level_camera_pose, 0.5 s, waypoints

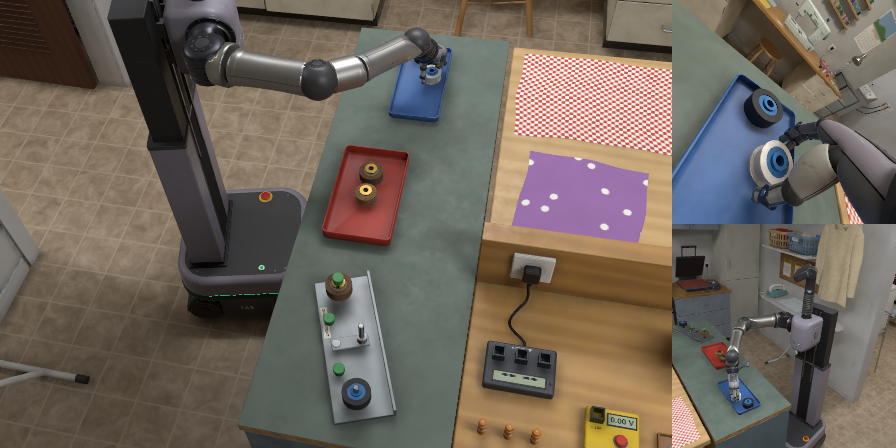R 155 1449 1572, 0 100 0, 60 0 80, 61, tips 12 3 104, 20 77 105, 5 76 106, -9 34 55. Base. Camera 2381, -5 80 60, 100 7 0
R539862643500600500560500580061t500500500i500500500m500500500r500500500 B500500500

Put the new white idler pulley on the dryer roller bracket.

R539863643500600500560500580050t500506500i500494500m500495500r500500499
